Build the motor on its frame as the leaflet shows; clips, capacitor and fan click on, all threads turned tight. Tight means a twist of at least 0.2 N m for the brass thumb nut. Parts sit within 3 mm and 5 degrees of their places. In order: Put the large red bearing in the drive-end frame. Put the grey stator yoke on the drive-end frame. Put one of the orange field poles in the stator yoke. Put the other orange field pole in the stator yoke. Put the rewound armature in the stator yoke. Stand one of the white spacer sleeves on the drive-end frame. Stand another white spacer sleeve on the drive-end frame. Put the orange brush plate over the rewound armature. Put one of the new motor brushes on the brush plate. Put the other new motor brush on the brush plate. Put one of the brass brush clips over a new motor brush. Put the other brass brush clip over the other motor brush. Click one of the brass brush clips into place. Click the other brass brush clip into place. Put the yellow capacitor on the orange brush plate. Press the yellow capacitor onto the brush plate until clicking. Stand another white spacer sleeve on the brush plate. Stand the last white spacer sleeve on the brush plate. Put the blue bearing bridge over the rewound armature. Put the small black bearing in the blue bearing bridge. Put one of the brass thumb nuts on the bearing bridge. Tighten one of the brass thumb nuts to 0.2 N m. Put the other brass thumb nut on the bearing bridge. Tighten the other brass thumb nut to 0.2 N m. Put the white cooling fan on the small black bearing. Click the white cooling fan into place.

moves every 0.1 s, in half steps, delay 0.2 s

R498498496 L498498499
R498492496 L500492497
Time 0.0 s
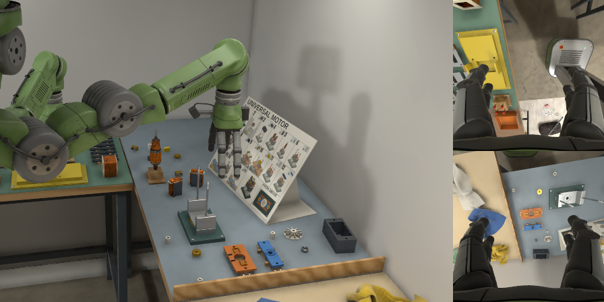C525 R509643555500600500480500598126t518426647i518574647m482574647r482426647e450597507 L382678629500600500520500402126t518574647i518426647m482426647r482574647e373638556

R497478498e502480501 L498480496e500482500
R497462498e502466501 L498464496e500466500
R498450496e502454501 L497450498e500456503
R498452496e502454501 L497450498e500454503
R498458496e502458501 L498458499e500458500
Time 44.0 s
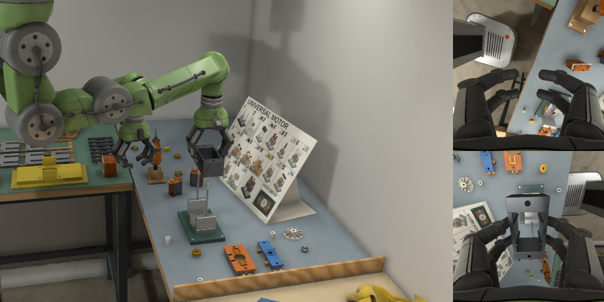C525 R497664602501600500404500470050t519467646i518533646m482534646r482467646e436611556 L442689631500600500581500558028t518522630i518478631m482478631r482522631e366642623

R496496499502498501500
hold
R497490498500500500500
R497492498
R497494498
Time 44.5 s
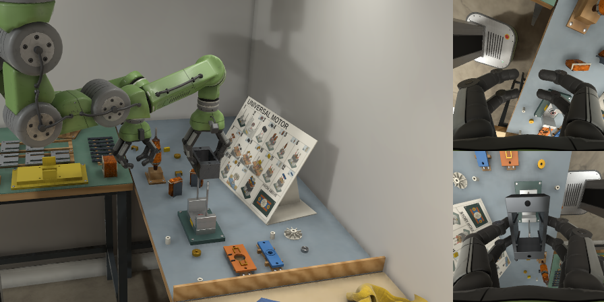C525 R496666603500600500405500470050t519467646i518533646m482534646r482467646e435612555 L442689631500600500581500558028t518522630i518478631m482478631r482522631e366642623

R498502496
R498510493
R498512493
R495508496
R497502498500500497500
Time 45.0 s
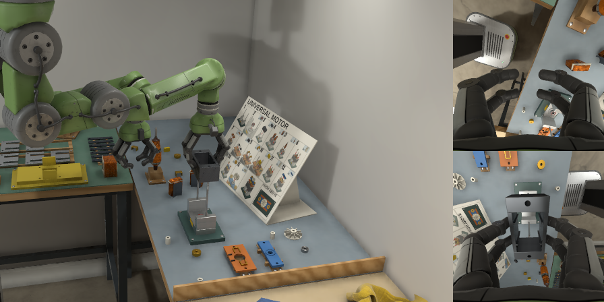C525 R496669602500600500405500470050t519467646i518533646m482534646r482467646e435614555 L442690631500600500581500558028t518522630i518478631m482478631r482522631e366642623

hold
hold
hold
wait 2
R497490498
hold
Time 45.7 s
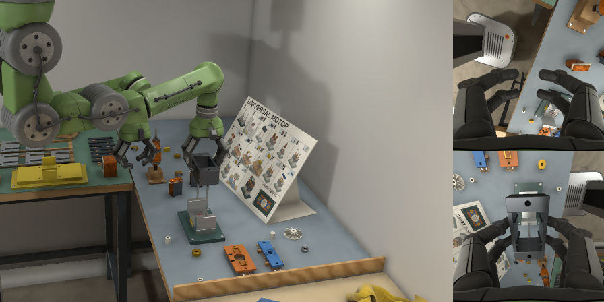C525 R496670602501600500405500470050t519467646i518533646m482534646r482467646e435615555 L442689631500600500581500558028t518522630i518478631m482478631r482522631e366642623

hold
L497498498
hold
R497494498
R497510498
R497532498
R497554498
R498564496
R498568496
R497564498
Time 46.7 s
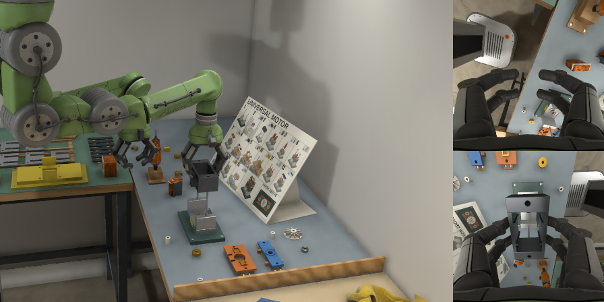C525 R496682602500600499405500470050t518467646i518533646m482534646r482467646e434620555 L442689631500600500581500558028t518522630i518478631m482478631r482522631e366642623

R497552498
R498536496e503510502
R498522496e504502501
R498516499t500533487i500453478m500453478r500547478
R497508498t500512497i500482496m500482496r500518496
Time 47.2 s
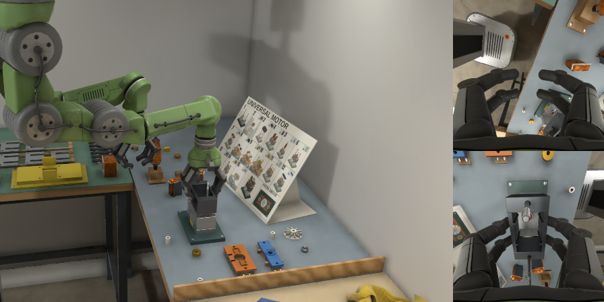C525 R496695602500600500405500470050t518467646i518533646m482534646r482467646e435625555 L442689631500600500581500558028t518522630i518478631m482478631r482522631e366641623

Rt500499500i500500501m500500501r500500501
Rt500499500i500501500m500501500r500499500
Rt500499500i500502500m500502500r500499500
Rt500499500i500502500m500502500r500499500
R497502498t500496500i500505500m500505500r500495500
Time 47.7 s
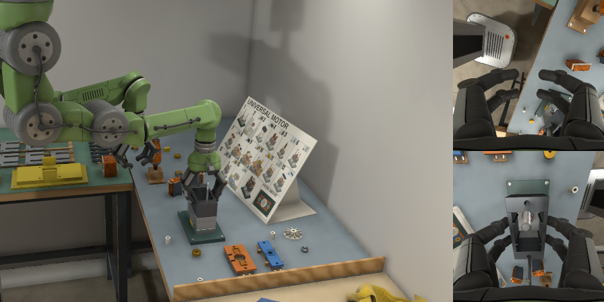C525 R496697602501600500405501470056t518464646i518536647m482536646r482464647e435625555 L442689630500600500582500558028t518522630i518478631m482478631r482522631e366641623

Rt500495501r500495500
hold
Rt500499501r500499500
hold
hold
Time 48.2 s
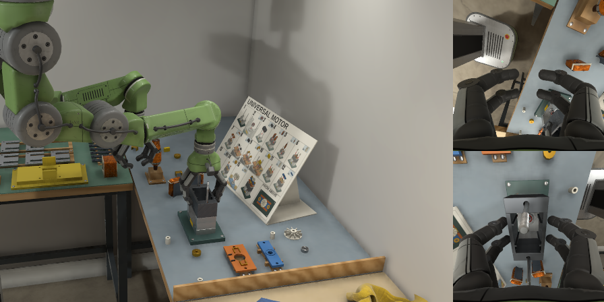C525 R496697602501600500405501470065t518459647i518540646m482540646r482459647e435625555 L442689631500600500581500558028t518522630i518478631m482478631r482522631e366641623

hold
R498480499 L514504511501492498500
R500460497 L533510527503484500500
R504444488 L554518542504476498500
R509438474 L566522551506470499500
R514446453 L576524561507466498500
R518460436t500503500i500497500m500497500r500503500 L580526564507464498500
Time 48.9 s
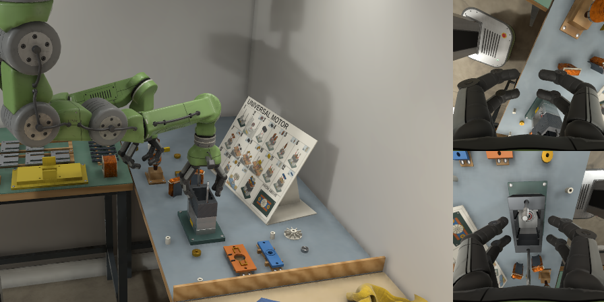C525 R497689600501600500405501470065t518459647i518540646m482541646r482459647e434622553 L450693637500600501573499568028t518522630i518478631m482478631r482522631e377643625

R511482421t500508500i500492500m500492500r500508500 L581526565506462495500
R501498414t500512500i500488500m500488500r500512500 L581526565508462493500
R483514415t500512500i500488500m500488500r500512500 L581526565508464493500
R468524419t500513500i500488500m500488500r500512500 L580526564506464495500
R456530425t500511500i500488500m500488500r500512500 L573522559506466495500
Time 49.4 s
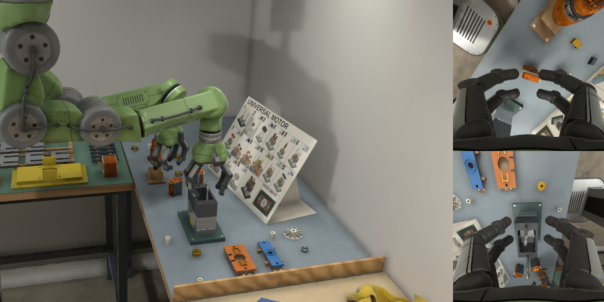C525 R499683582501600500405501470047t518469647i518532647m482532646r482468647e429622544 L472700654501600507547494588028t518522630i518478631m482478631r482522631e399644631

R447534431t500506500i500495500m500495500r500505500 L564520552506470495500
R442534437t500504500i500495500m500495500r500506500 L549514538505478494500
R441534442t500505498i500495498m500495498r500506498e440528470 L531510525504486495500e521490508
R446530448t500512496i500485495m500485495r500516495e446530475 L513504512504492495500e515490506
R453528456t500502499i500498499m500498499r500503499e454520481 L503500502e506494502
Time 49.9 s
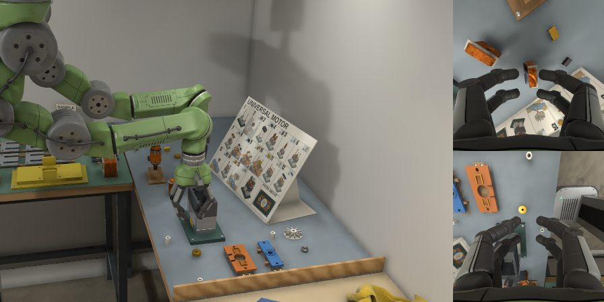C525 R486692562501600500405501470020t518483647i518519646m482519646r482481646e413627534 L489706668502599511522489597028t518522630i518478631m482478631r482522631e415639637

R465520467t500496502i500503502m500503502r500497502e468508486 Le502496501
R477514478t500493502
R488506489
Rr500498500
hold
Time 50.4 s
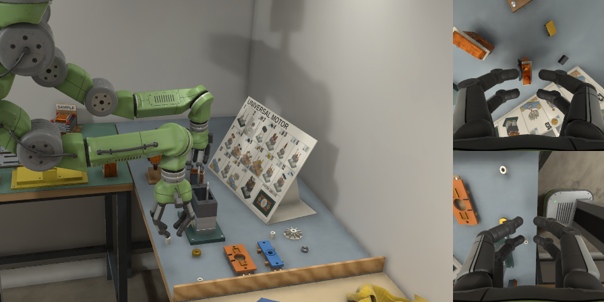C525 R478697554501600500405501470018t518483647i518517646m482517646r482483647e404630530 L490706669503599512520488597028t518522630i518478631m482478631r482522631e415638638

hold
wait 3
R497500500 L498498499
hold
hold
hold
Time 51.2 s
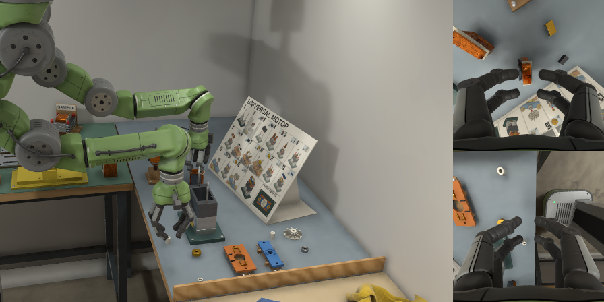C525 R477697554501600500405501470019t518482646i518518647m482518646r482482646e404630530 L490706669503599512521488597028t518522630i518478631m482478631r482522631e415638637

L494510501499494502500
L492520501499488502500
L493524500
L497518500
L498514499
L498510499
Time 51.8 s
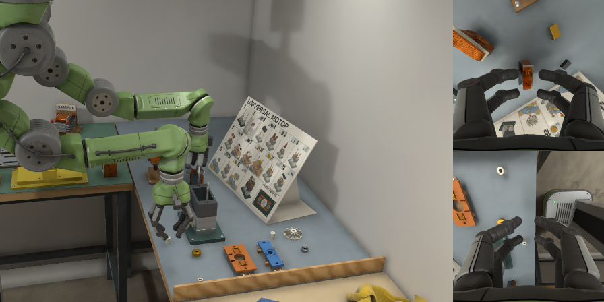C525 R477697554501600500405501470019t518482646i518518647m482518646r482482646e404630530 L489711669501599512515488598028t518522630i518478631m482478631r482522631e415639638

hold
hold
hold
Lt500494500i500505500m500505500r500495500
hold
Lt500495500i500505500m500505500r500495500
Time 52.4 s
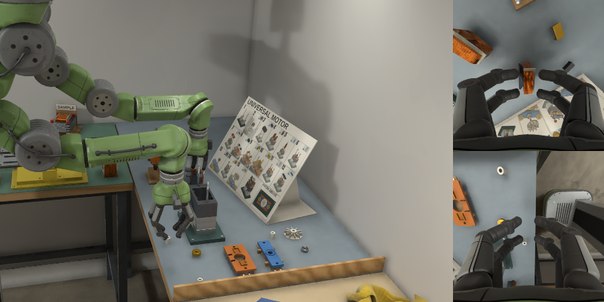C525 R477697554501600500405501470019t518482646i518518647m482518646r482482646e404630530 L489712669501599512515488598026t518521631i518479631m482479631r482521631e415639638

Lt500497500i500505500m500505500r500495500
Li500505500m500505500r500495500
Lt500498500i500505500m500505500r500495500
Lt500501499i500501499m500501499r500499499
Lt500497497i500507496m500507496r500492495
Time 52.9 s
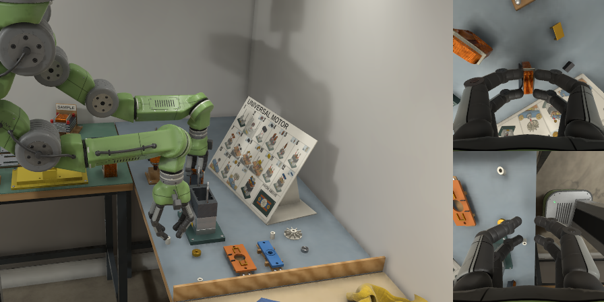C525 R477697554501600500405501470019t518482646i518518647m482518646r482482646e404630530 L489712669501599512515488598013t518515631i518486631m482486631r482515632e415639638

L498500499500498500500t500492494i500513491m500513491r500485490
Lt500489494i500517489m500518489r500481488
Lt500491495
hold
Lr500480488
